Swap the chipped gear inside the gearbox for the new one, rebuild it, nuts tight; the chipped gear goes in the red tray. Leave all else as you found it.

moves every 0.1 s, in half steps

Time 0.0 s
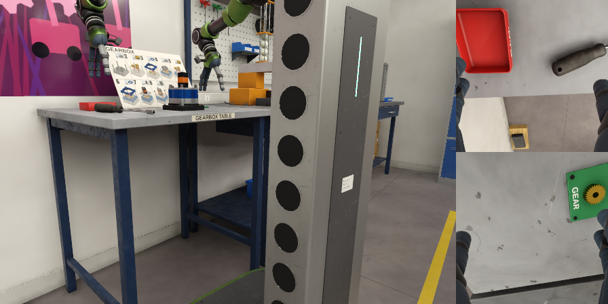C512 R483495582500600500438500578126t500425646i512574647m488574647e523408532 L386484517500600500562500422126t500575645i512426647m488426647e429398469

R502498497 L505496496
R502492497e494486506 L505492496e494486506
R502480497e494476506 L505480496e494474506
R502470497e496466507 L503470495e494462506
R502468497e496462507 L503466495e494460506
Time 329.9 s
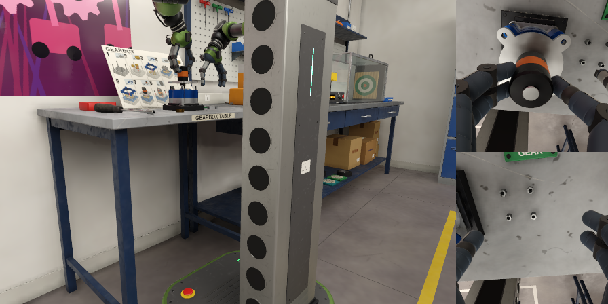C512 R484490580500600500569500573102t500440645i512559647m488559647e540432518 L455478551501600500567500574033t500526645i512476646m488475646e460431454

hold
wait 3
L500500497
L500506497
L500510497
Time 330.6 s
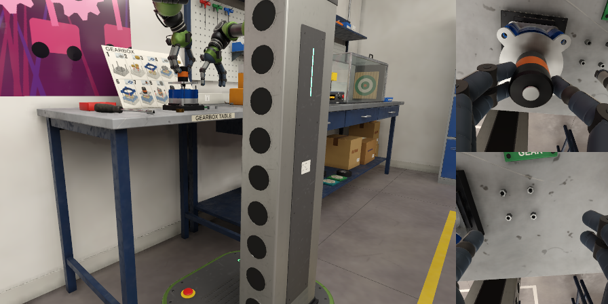C512 R484490580500600500569500573102t500440645i512559647m488559647e540432518 L455478551501600500567500574033t500526645i512476646m488475646e460431454

L501512498
L501510498
L501510498
L500510497
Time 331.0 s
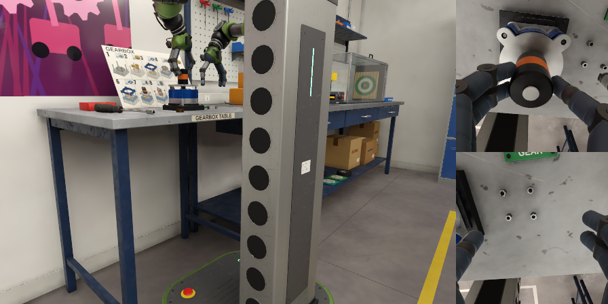C512 R484490580500600500569500573102t500440645i512559647m488559647e540432518 L455481551501600500567500574033t500526645i512476646m488475646e460431454

L500512497
L500512497
L500508497
hold
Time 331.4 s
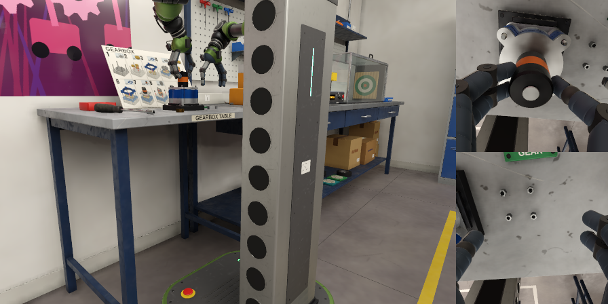C512 R484490580500600500569500573102t500440645i512559647m488559647e540432518 L455483551501600500568500574033t500526645i512476646m488475646e460431453

hold
hold
Rt500506500i500495500m500495500 L501500498t500480493i500516495m500518494
Rt500513500i500488500m500488500 Lt500494499i500505499m500505499
Rt500513500i500488500m500488500 Lt500501500i500499500m500499500
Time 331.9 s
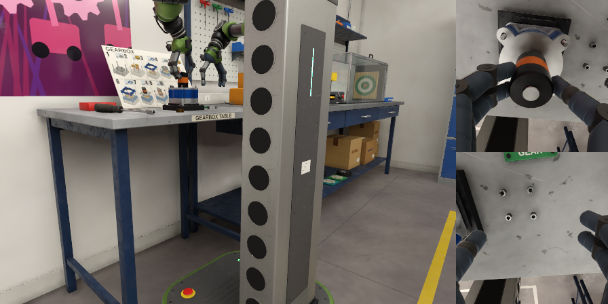C512 R484490580500600500569500573092t500445645i512554647m488554647e540432518 L455484551501600500567500574034t500526645i512476646m488475646e461431453

Rt500513500i500488500m500488500 Lt500502500i500498500m500498500
Rt500513500i500488500m500488500 Lt500503500i500497500m500497500
Rt500513500i500488500m500488500 Lt500504500i500495500m500496500
Rt500512500i500488500m500488500 Lt500513500i500485500m500487500
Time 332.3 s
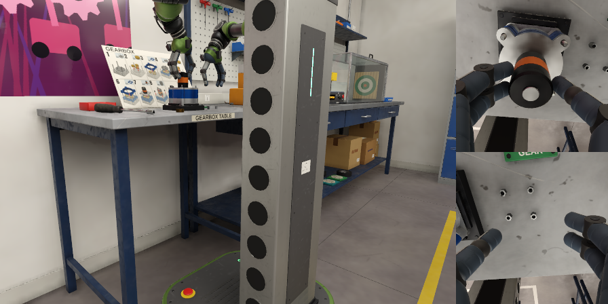C512 R484490580500600500569500573061t500461645i512539647m488539647e540432518 L455484551501600500567499574041t500530645i512472646m488471646e460431454

R501498498t500512500i500488500m500488500 Lt500520500i500479500m500480500
Rt500512500i500488500m500488500 L501498496t500524500i500475500m500476500
Rt500512500i500488500m500488500
Rt500510500i500488500m500488500 Lm500490500
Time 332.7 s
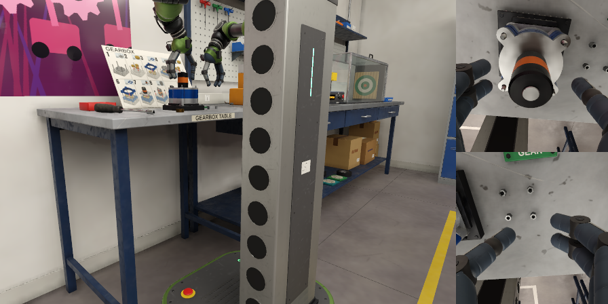C512 R484490580500600500569500573032t500476645i512525647m488525647e540432518 L455484551501600500567499574089t500553645i512448647m488448647e460431453

Rt500508498i500494499m500494499
Rt500503500i500497500m500497500
Rt500505499i500495499m500495499 Lt500501500
Rt500513495i500489496m500489496
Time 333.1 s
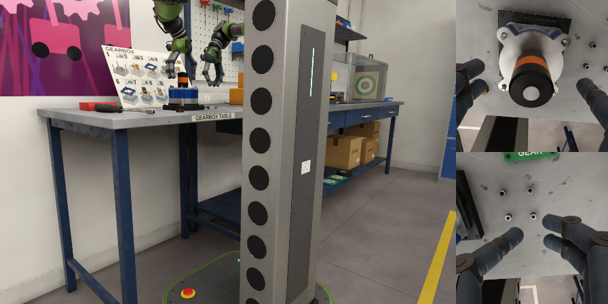C512 R484490580500600500569500573018t500483645i512518646m488518646e540432518 L455484551501600500567500574095t500557645i512444647m488444647e461431453

Rt500502499i500498499m500497499
Rt500495502i500502501m500502501 L501496498
L501482498
L500462497
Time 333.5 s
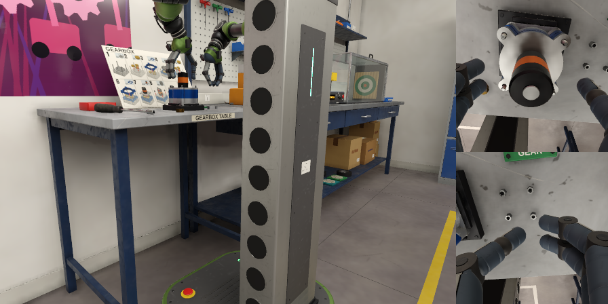C512 R484490580500600500569500573015t500484645i512516646m488516646e540432518 L455483551501600500567500574096t500557645i512444647m488444647e461431453

L495440491500496500500
L483430479500492500500
L459442452500484500500
R500500497 L436464427500476500500
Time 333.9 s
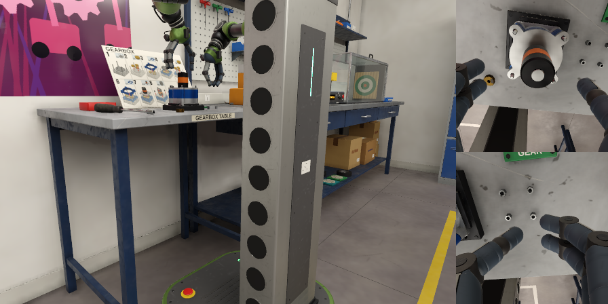C512 R484490580500600500569500573017t500482645i512517646m488517646e540432518 L452473549501600500565499576096t500557645i512444647m488444647e460431452

R495506493503502500500 L419486403500468500500
R489516491504506498500 L415498398500460497500
R481524488507508498500 L418506397499446489500
R477532487507512498500 L423510404498434480500
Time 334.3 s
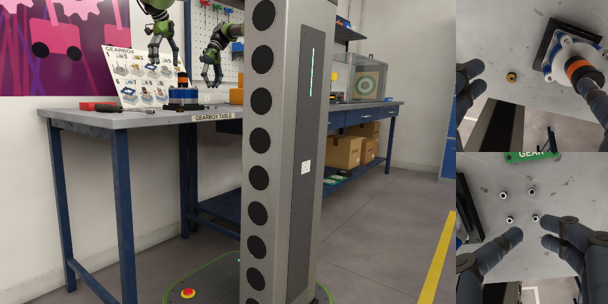C512 R483492579500600501570499571017t500482645i512517646m488517646e540432517 L439472533503600501547498588096t500557645i512444647m488444647e463432439

R474538485508514499500 L426514406498424473500
R472546483510516497500 L429514406499420472500
R468548482511516499500 L430516404499418472500
R468548482510518497500 L432516406499420472500
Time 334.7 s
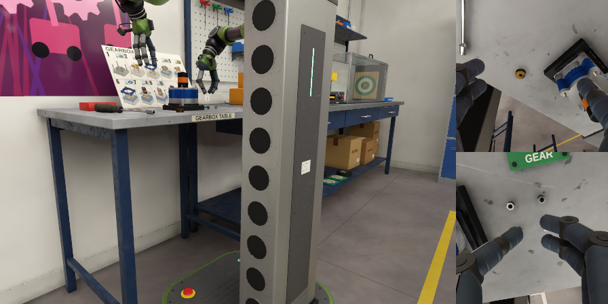C512 R478499577502600506576494565017t500482645i512517646m488517646e541432516 L427474518518598505505494600096t500557645i512444647m488444647e469432430

R471544482510516497500 L433516407498420470500
R474540485508516499500 L435516411498424473500
R477532487508512499500 L442514421499432476500
R483526489507510501500 L455512437499446482500
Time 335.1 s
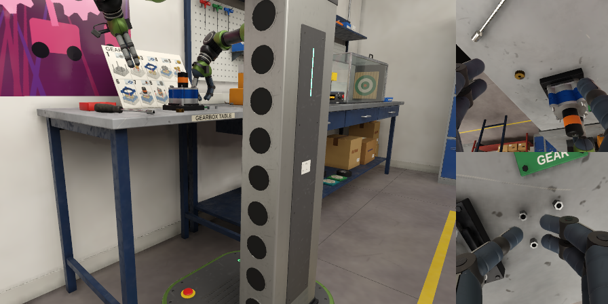C512 R473506575505599511581490557017t500482645i512517646m488517646e541432515 L417477504530594515462497592096t500557645i512444647m488444647e476431428

R489514494 L472506461499466489500
L488502480
hold
R501500498500500500500
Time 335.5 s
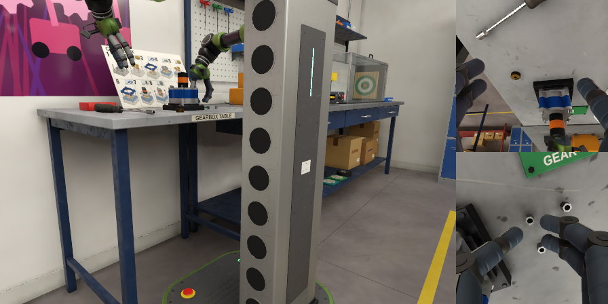C512 R472508574505599513583489555017t500482645i512517646m488517646e542432515 L413478499532593520449500586096t500557645i512444647m488444647e478431428

hold
hold
hold
R502504501496486502500
R503512502490474503500
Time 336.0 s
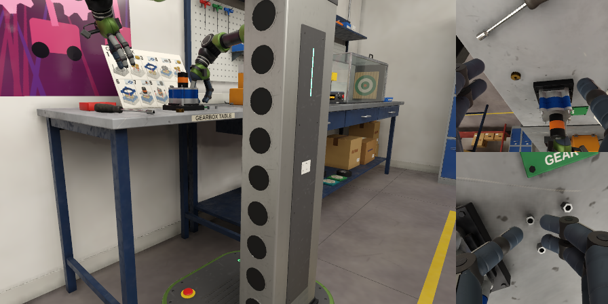C512 R472508574504599512581490558017t500482645i512517646m488517646e541432515 L413478499532593519449500586096t500557645i512444647m488444647e478431428

R505518504485464503500
R506520502483462505500
R503522502488472503500
R503524500493484502500
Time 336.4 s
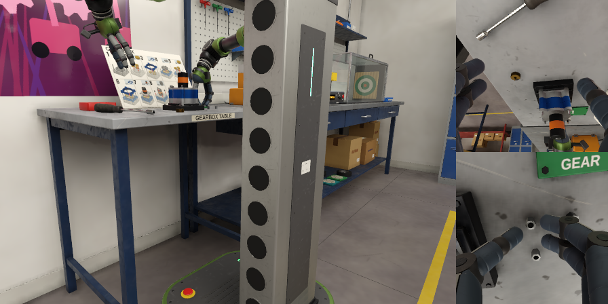C512 R472512575501600504569496573017t500482645i512517646m488517646e537432520 L413478499532593519449500586096t500557645i512444647m488444647e478431428

R501518498
R502510497
hold
hold
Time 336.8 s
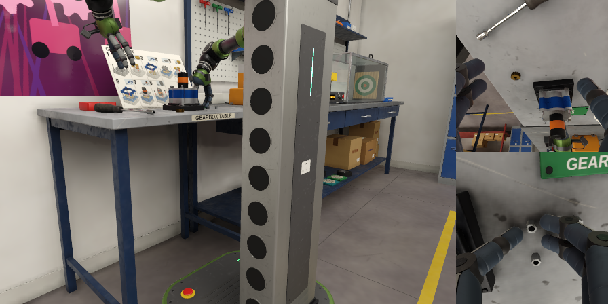C512 R472514574500600504568497574017t500482645i512517646m488517646e536432521 L413478499532593519449500586096t500557645i512444647m488444647e478431428

hold
Rt500505500i500496500m500496500
hold
Rt500505500i500496500m500496500
Rt500505500i500496500m500496500
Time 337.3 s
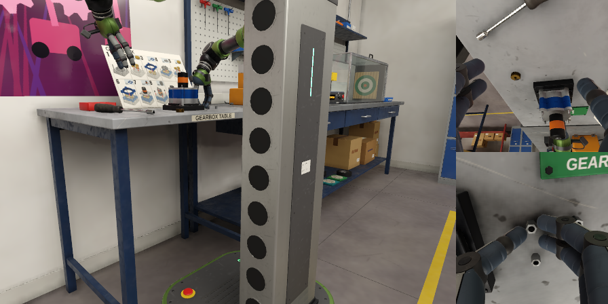C512 R472514574500600504568497573010t500487645i512513646m488513646e536432521 L413478499532593519449500586096t500557645i512444647m488444647e478431428

Rt500505500i500496500m500496500
Rt500505500i500496500m500496500
Rt500500499i500501500m500496500
Rt500499500m500496501
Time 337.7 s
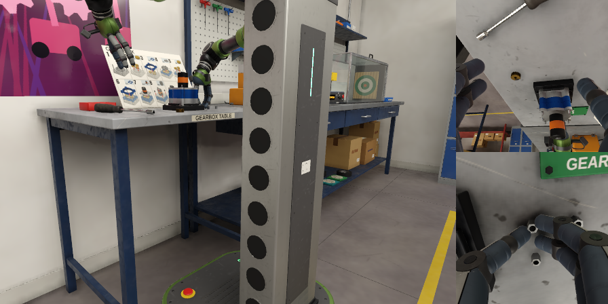C512 R472514574500600504568497573003t500490646i512512647m488509646e536432521 L413478499532593519449500586096t500557645i512444647m488444647e478431428

Ri500500499m500495500
Rt500503499i500497499m500499499
Rt500508497i500493498m500497498
Rt500512495i500491497m500495497
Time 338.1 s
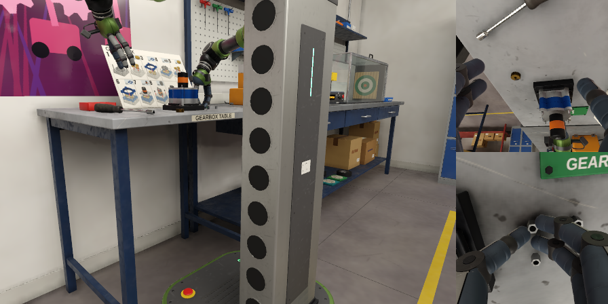C512 R472514574500600504568497573001t500491645i512512646m488505646e536432521 L413478499532593519449500586096t500557645i512444647m488444647e478431428

R501494498i500490497
R501484498t500508496i500489496
R501472498t500507497
R501458498i500488495
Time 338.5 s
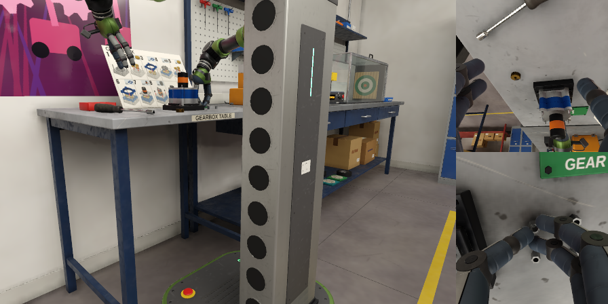C512 R472512574500600504568497574000t500493644i512512647m488503645e537432521 L413478499532593519449500586096t500557645i512444647m488444647e478431428

R501444498
R501428498
R501416498
R500408500
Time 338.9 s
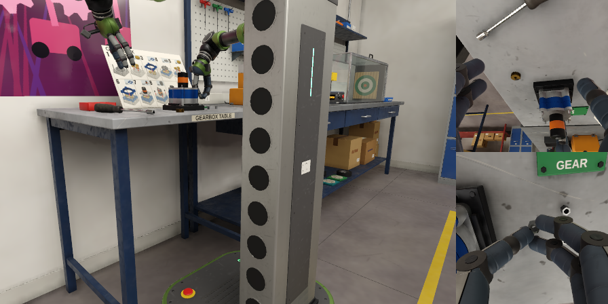C512 R472502574500600504568497573000t500493644i512512647m488503645e538432519 L413478499532593519449500586096t500557645i512444647m488444647e478431428

R495406496500502500500
R483410492501506498500
R459428481504512498500
R432454470508520496500
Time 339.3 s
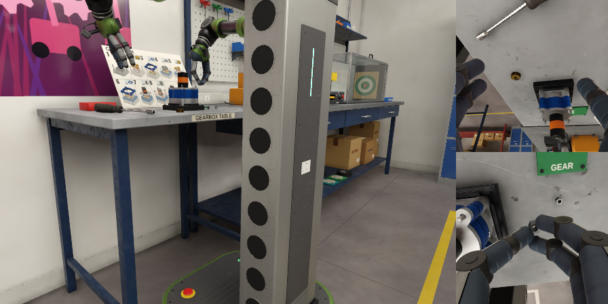C512 R470487574501600505570496572000t500493644i512512647m488503645e539432518 L413478499532593519449500586096t500557645i512444647m488444647e478431428

R408476458511526496500
R396490454512530497500
R394496447511528499500
R400498437507520501500
